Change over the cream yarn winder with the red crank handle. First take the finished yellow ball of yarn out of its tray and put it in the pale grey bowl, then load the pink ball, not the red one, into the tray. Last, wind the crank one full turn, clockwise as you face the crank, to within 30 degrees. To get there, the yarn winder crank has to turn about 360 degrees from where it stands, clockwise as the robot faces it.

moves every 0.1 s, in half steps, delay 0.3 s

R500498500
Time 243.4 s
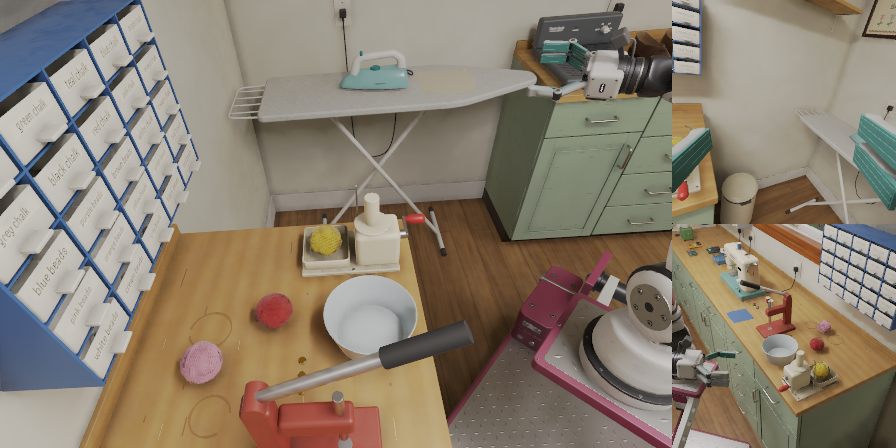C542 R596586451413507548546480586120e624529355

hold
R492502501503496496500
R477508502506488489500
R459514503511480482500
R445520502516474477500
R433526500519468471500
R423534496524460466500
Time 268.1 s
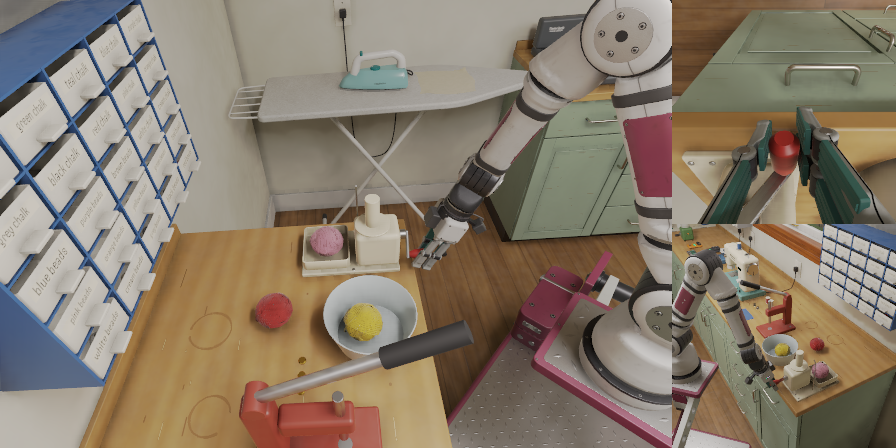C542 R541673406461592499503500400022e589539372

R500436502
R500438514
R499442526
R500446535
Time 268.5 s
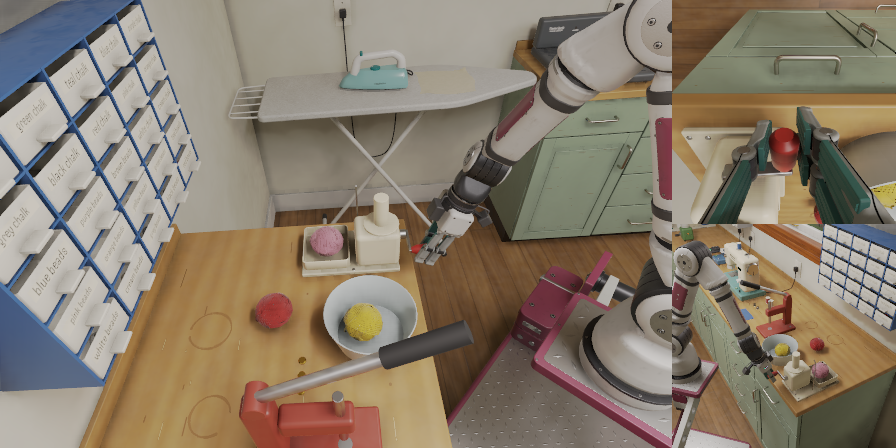C542 R541663403462592498503499400023e594535364

R500456543
R499468549
R501480553
R500494555
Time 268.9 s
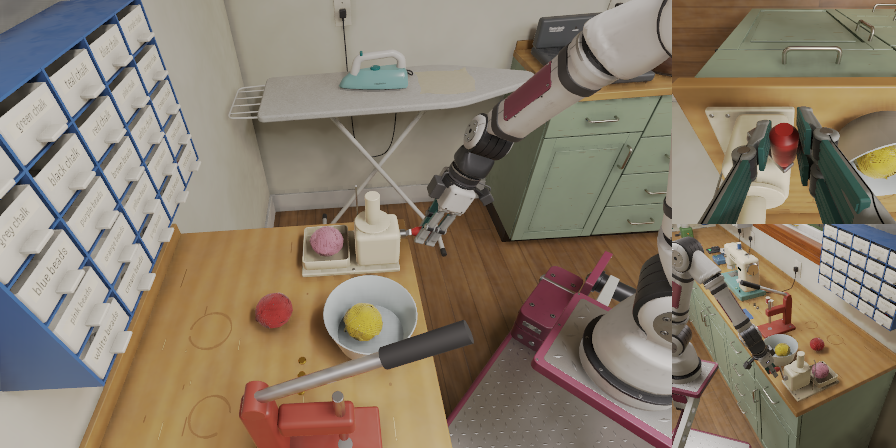C542 R541652409461592498503499400023e599532359

R500504555
R501516551
R500526547
R502534537
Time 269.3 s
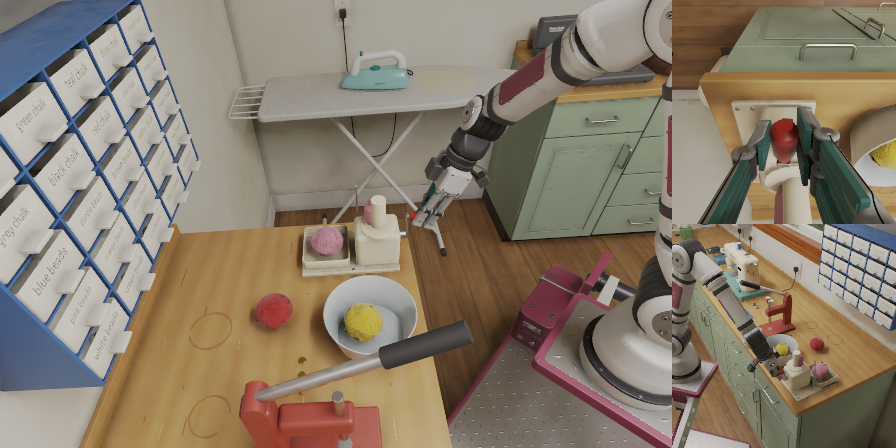C542 R540650419461592497503499400023e596534364

R501538531
R500542520
R502540513
R503532507
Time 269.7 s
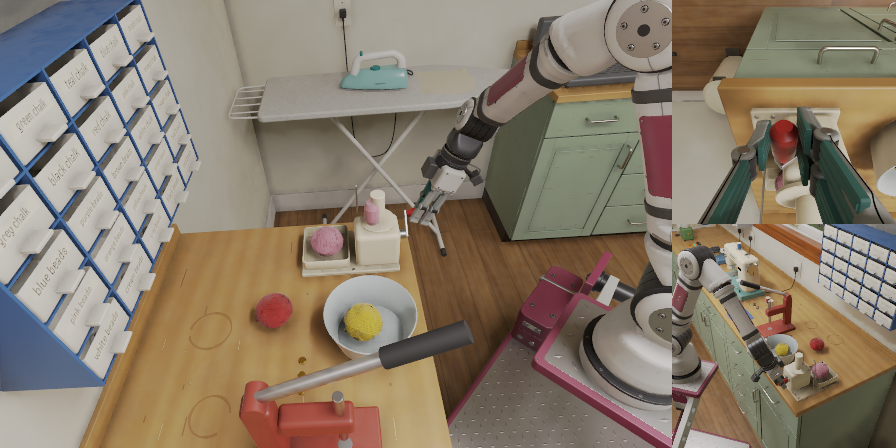C542 R540657426461592498503499400023e591538371

R502522502502500500527
hold
R502504502
R502498500
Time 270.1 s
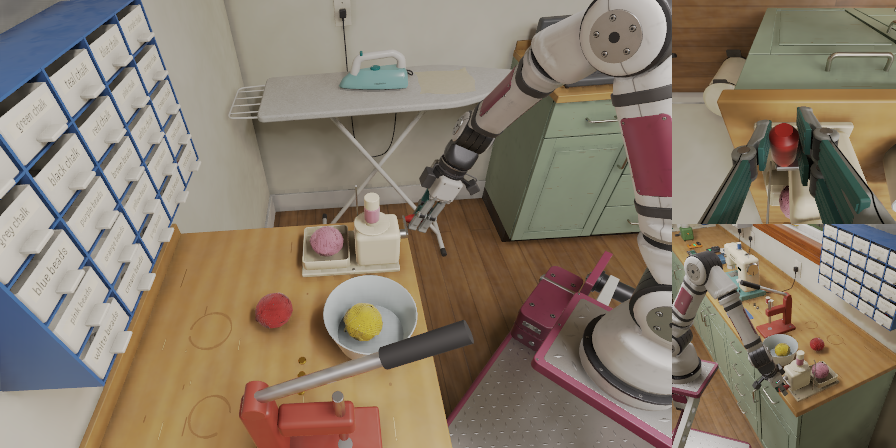C542 R540664427461592498503499400023e589541376

hold
hold
R510478500
R518458501500500500530
R528436501
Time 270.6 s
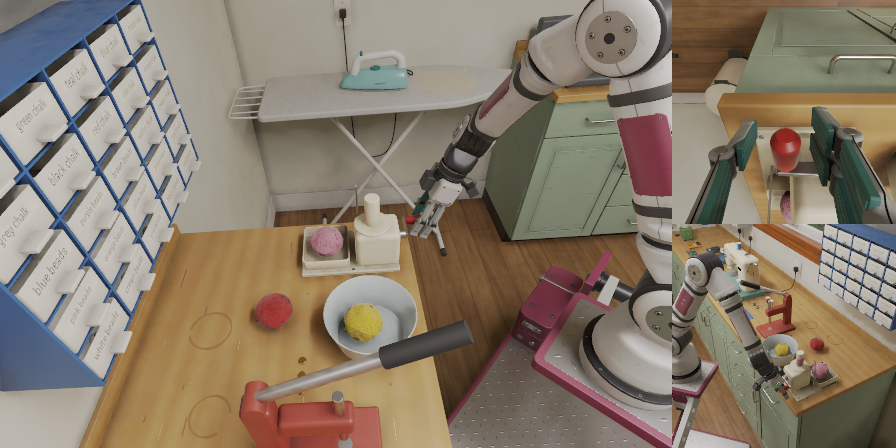C542 R540665427461592499503500400050e588541376

R535422500
R536418500
R535424500
R526438501498500498500
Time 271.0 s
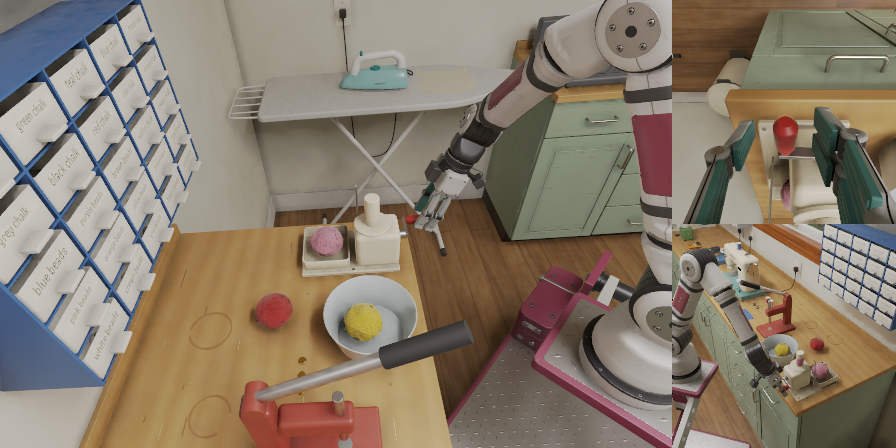C542 R543657427461592499503500400063e593538371

R518456501
R510478502
hold
R502498500
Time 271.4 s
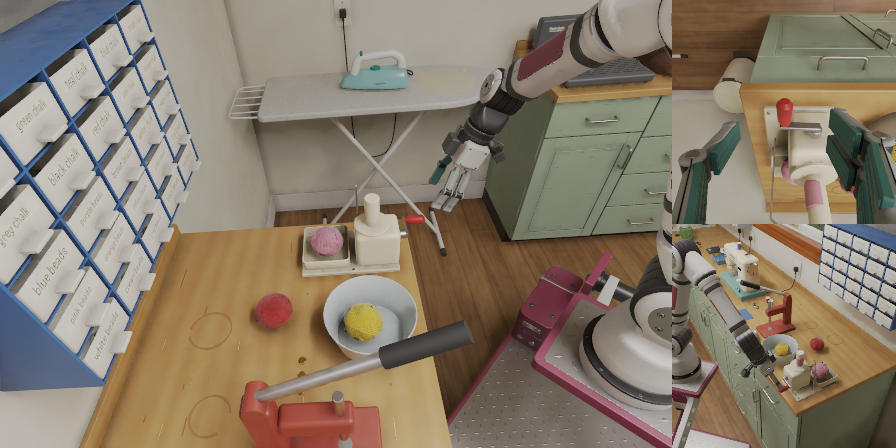C542 R550640427461592499503500400080e603532362

hold
hold
hold
hold
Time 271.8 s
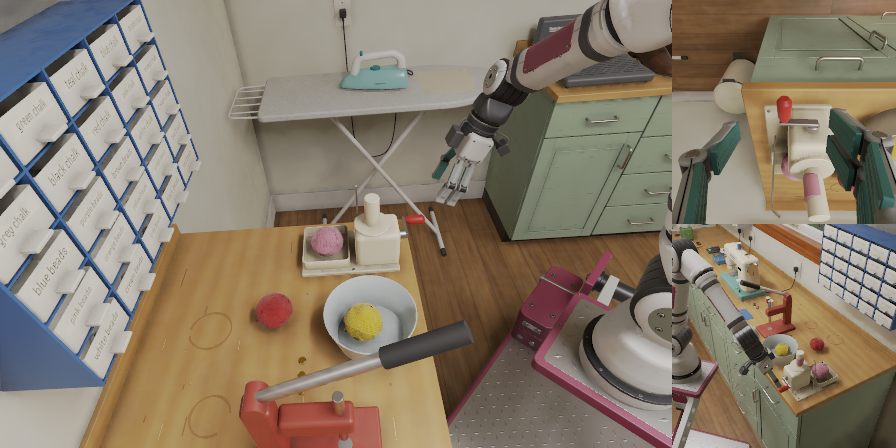C542 R551638427461592499503500400080e603532361

hold
hold
hold
hold
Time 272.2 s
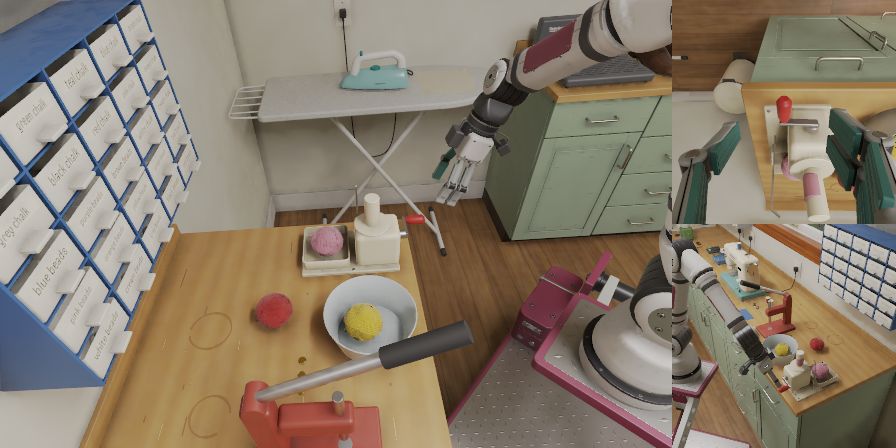C542 R551638427461592499503500400080e603532361

hold
hold
hold
hold
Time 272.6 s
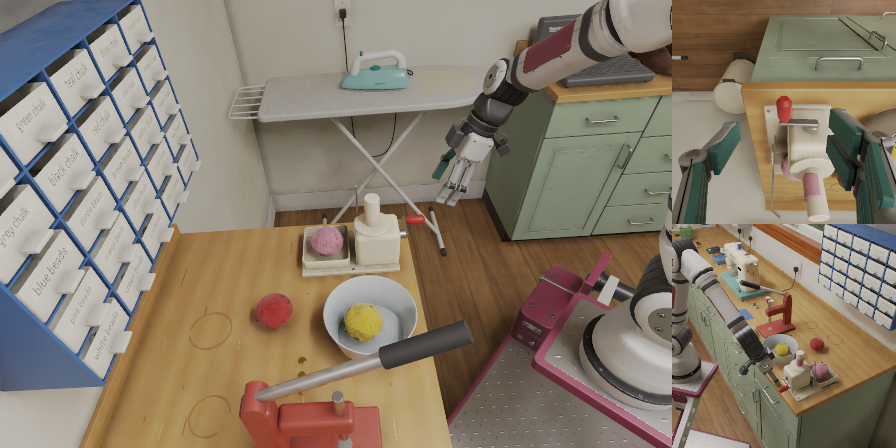C542 R551638427461592499503500400080e603532361

done
